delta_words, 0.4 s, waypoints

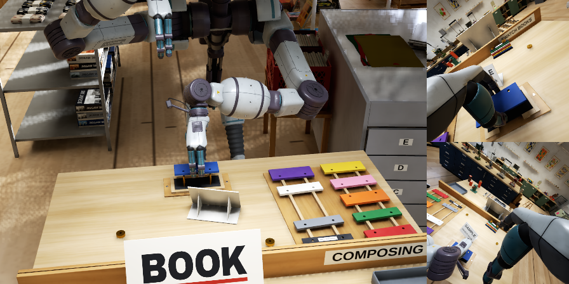R -160 525 1510, 0 100 0, 17 0 -99, 119, tips 21 -14 152, 30 130 154, 6 130 155. L -76 942 1460, -1 100 -1, -10 1 99, 55, tips 21 -19 153, 30 -95 155, 6 -95 155. Base. Camera 1022, -1 50 86, 100 2 0

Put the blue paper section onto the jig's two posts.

R right 0 tipaway 0 L down 11 tipaway 0 close 14t500485498i500510499m500506499 B500501500
